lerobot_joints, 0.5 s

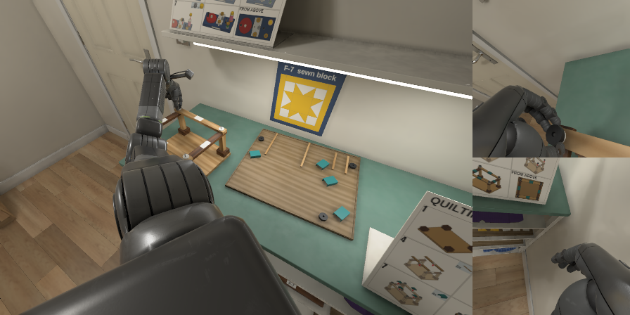R joints 119 101 -112 137 -105 83 -133, 277 -375 204, -25 4 -97, 95 -16 -26, 96, tips 15 -12 123, 21 106 124, 4 106 125, -13 107 122, -28 104 102. L joints -12 59 70 64 29 -77 4, 154 864 168, 0 0 -100, -38 -93 0, 20, tips 15 -29 124, 24 -64 125, 6 -64 125, -10 -40 64, -21 -39 58. Torso joints 365. Base. Head 62 46. Camera 28 73 618, 32 61 -72, 88 -47 0
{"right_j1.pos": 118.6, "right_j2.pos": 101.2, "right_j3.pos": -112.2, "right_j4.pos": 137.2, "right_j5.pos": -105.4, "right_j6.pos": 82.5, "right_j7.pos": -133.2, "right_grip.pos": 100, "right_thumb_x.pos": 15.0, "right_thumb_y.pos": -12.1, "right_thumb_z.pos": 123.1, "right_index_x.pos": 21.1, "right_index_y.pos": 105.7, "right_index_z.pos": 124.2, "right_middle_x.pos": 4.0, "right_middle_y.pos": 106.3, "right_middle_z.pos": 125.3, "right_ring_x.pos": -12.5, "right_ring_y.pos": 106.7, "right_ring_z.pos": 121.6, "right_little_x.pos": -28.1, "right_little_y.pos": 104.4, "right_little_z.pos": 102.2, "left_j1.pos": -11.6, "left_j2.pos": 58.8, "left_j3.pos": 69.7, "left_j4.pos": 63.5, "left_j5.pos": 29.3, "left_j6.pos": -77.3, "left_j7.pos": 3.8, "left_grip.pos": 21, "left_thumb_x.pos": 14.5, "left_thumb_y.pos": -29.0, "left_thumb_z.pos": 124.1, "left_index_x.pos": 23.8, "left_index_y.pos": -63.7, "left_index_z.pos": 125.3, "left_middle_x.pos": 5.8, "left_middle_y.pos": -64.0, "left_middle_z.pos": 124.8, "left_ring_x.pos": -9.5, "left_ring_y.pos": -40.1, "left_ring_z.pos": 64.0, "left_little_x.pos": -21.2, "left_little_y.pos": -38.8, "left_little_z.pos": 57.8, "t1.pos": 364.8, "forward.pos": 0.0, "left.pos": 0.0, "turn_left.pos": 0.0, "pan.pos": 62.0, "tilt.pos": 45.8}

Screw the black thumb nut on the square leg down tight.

{"right_j1.pos": 118.6, "right_j2.pos": 101.2, "right_j3.pos": -112.2, "right_j4.pos": 137.1, "right_j5.pos": -105.4, "right_j6.pos": 82.5, "right_j7.pos": -133.3, "right_grip.pos": 100, "right_thumb_x.pos": 14.9, "right_thumb_y.pos": -12.0, "right_thumb_z.pos": 123.1, "right_index_x.pos": 21.1, "right_index_y.pos": 105.6, "right_index_z.pos": 124.3, "right_middle_x.pos": 3.9, "right_middle_y.pos": 106.3, "right_middle_z.pos": 125.3, "right_ring_x.pos": -12.6, "right_ring_y.pos": 106.7, "right_ring_z.pos": 121.6, "right_little_x.pos": -28.2, "right_little_y.pos": 104.3, "right_little_z.pos": 102.2, "left_j1.pos": -12.5, "left_j2.pos": 62.9, "left_j3.pos": 74.9, "left_j4.pos": 52.6, "left_j5.pos": 44.5, "left_j6.pos": -77.2, "left_j7.pos": -26.3, "left_grip.pos": 3, "left_thumb_x.pos": 17.1, "left_thumb_y.pos": -56.8, "left_thumb_z.pos": 114.0, "left_index_x.pos": 22.0, "left_index_y.pos": -49.0, "left_index_z.pos": 120.7, "left_middle_x.pos": 5.4, "left_middle_y.pos": -51.4, "left_middle_z.pos": 119.6, "left_ring_x.pos": -9.4, "left_ring_y.pos": -40.0, "left_ring_z.pos": 58.5, "left_little_x.pos": -20.1, "left_little_y.pos": -39.8, "left_little_z.pos": 54.3, "t1.pos": 364.8, "forward.pos": 0.0, "left.pos": 0.1, "turn_left.pos": 0.0, "pan.pos": 62.0, "tilt.pos": 45.8}
